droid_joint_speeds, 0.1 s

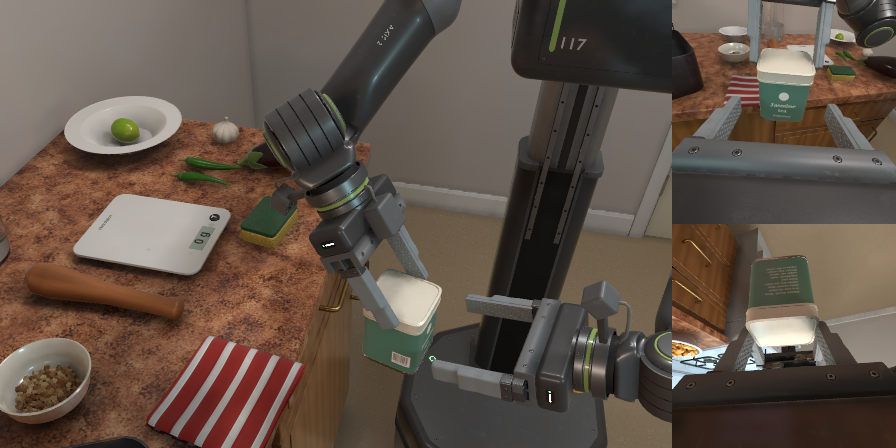R joints 32 31 98 68 -106 -46, 558 -240 205, 15 55 -82, -97 26 0, 71. L joints 51 -12 43 72 -85 93, 577 -169 175, -25 -93 -26, -97 26 0, 97. Torso joints 860. Camera 1060 -203 705, -76 -17 -63, -23 97 1

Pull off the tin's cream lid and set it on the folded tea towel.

[0.00, -0.01, 0.01, -0.01, 0.00, 0.00, 0.49, 0.00, 0.00, 0.00, 0.00, 0.00, 0.00, 0.12, 0.000]
